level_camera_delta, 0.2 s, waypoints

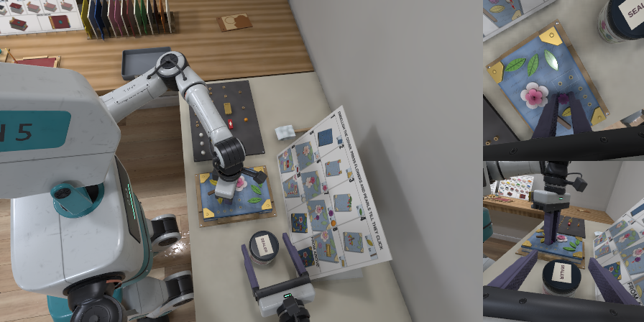R 90 803 201, -26 31 92, 96 0 28, 105. L -8 863 362, 0 100 -1, -23 -1 -97, 21. Base. Camera 898, 3 87 49, 100 -3 0

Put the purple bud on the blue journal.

R501500500500500500500 L501501501501499500506 B500500500
